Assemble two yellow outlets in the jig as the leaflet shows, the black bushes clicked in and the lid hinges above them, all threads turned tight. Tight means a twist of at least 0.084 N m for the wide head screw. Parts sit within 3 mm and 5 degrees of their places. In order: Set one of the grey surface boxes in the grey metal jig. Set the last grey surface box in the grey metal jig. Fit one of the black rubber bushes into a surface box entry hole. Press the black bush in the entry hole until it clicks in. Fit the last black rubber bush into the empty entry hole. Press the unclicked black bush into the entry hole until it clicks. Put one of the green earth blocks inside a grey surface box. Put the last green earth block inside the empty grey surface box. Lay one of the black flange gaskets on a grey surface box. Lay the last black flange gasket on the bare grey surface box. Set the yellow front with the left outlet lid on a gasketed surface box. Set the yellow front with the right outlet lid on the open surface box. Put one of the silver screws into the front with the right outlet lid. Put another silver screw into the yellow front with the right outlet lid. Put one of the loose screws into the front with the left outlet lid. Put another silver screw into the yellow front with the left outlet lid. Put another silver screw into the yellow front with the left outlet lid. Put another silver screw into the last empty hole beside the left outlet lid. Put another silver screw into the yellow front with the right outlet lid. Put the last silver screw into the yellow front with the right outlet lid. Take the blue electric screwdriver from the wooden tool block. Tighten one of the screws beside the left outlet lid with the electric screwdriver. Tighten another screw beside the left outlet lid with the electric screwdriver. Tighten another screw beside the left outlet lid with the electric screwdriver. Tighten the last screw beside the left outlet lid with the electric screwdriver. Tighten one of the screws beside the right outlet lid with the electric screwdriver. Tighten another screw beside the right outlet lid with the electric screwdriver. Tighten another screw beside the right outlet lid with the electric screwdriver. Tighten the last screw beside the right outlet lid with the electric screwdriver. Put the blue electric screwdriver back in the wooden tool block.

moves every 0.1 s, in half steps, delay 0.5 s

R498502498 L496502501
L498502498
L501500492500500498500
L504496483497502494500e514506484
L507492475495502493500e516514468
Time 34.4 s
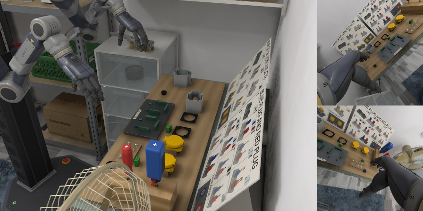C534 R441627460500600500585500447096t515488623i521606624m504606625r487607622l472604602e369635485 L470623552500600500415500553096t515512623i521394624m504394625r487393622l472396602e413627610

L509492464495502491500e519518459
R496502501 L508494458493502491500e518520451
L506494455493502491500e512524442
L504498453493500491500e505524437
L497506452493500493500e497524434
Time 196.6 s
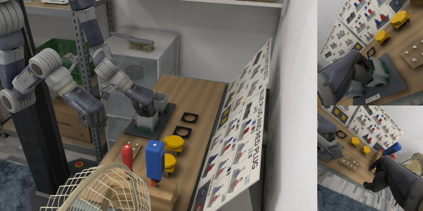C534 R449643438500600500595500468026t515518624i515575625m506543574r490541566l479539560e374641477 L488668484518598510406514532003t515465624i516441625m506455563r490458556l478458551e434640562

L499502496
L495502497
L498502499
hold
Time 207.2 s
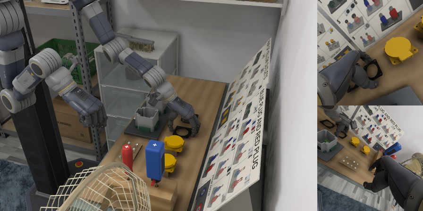C534 R449643438500600500595500468026t515518624i515575625m506543574r490541566l479539560e374642477 L522680476500600500405500532069t515495624i523411625m506411625r490460566l479461559e453630551

Lm500501500
Li500501500
hold
Li500502500r500499499
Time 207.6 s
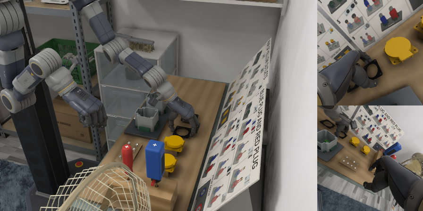C534 R449643438500600500595500468026t515518624i515575625m506543574r490541566l479539560e374642477 L522680476500600500405500532061t515491624i523415625m506415625r490460565l479461559e453630551

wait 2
L501480502i500501500
L499456504500502500500t500498500
L493436512500512500500
L484428522500526500500m500501500
L482424529500534500500
L481426533500536500500e510500533
L481436533500538500500
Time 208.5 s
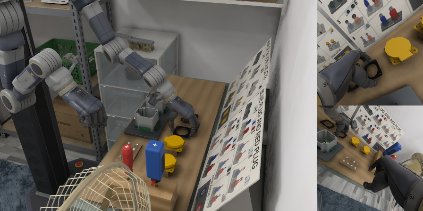C534 R449643438500600500595500468026t515518624i515575625m506543574r490541566l479539560e374642477 L522675476500600500406500533060t515491624i524416625m506415625r490459564l479461558e454629551

L480452531501538502500
L480468529501536502500
L480478531500536500500
L478486532500538500500
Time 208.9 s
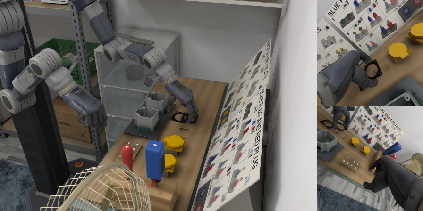C534 R449643438500600500595500468026t515518624i515575625m506543574r490541566l479539560e374641477 L520660481500600500414501551059t515490624i524416625m506416625r490459564l479461558e454631558

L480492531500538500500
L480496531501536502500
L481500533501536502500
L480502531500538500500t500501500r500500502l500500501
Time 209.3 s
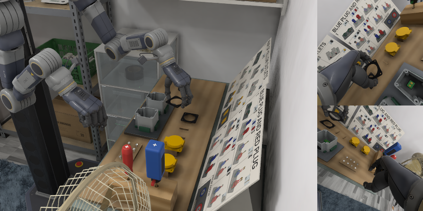C534 R449643438500600500595500468026t515518624i515575625m506543574r490541566l479539560e374641477 L515650488500600500432500573059t515490624i524416625m506416625r490459564l479461558e454632564

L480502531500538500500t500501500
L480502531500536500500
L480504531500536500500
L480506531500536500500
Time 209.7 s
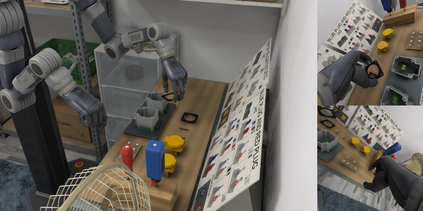C534 R449643438500600500595500468026t515518624i515575625m506543574r490541566l479539560e374641477 L511648495500600500455500589058t515489624i523416625m506416625r490459564l479461558e453633568

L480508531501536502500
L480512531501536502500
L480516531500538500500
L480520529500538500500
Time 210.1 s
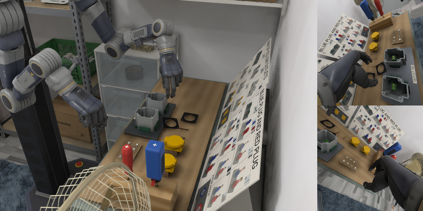C534 R449643438500600500595500468026t515518624i515575625m506543574r490541566l479539560e374641477 L507648501500600500482500598059t515490624i523417625m506416625r490459566l478461559e452633571

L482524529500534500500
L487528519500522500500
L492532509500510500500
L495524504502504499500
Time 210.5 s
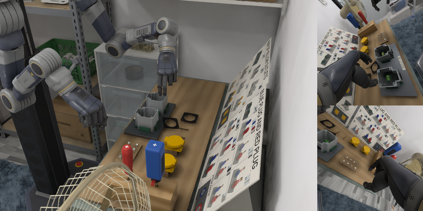C534 R449643438500600500595500468026t515518624i515575625m506543574r490541566l479539560e374641477 L502651509500600500514500599059t515490624i523417625m506416625r490459566l478461559e453633574

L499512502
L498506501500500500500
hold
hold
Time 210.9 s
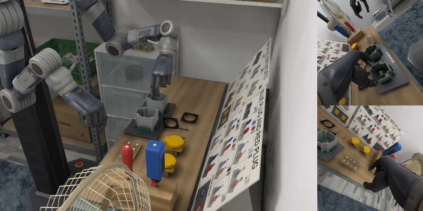C534 R449643438500600500595500468026t515518624i515575625m506543574r490541566l479539560e374641477 L500656513500600499531501595059t515490624i523417625m506416625r490459566l478461559e451633575

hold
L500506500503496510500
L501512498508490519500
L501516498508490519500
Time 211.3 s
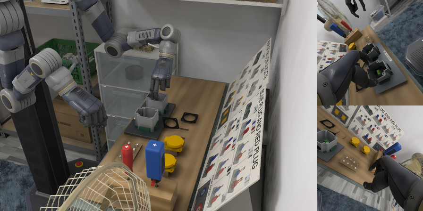C534 R449643438500600500595500468026t515518624i515575625m506543574r490541566l479539560e374641477 L499658513500600500533500595059t515490624i523417625m506416625r490459566l478461559e451633575

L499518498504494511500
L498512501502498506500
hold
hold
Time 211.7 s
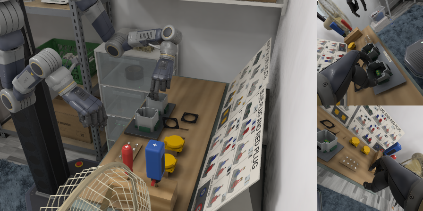C534 R449643438500600500595500468026t515518624i515575625m506543574r490541566l479539560e374641477 L499660513491600503528499596059t515490624i523417625m506416625r490459566l478461559e453632575

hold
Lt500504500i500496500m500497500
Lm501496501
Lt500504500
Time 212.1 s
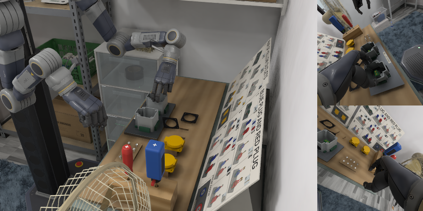C534 R449643438500600500595500468026t515518624i515575625m506543574r490541566l479539560e374641477 L499661513487599504527500596059t515490624i523417625m506416625r490459566l478461559e454632574

Lt500501500
hold
Lm499501499
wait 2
L496500501497502490500
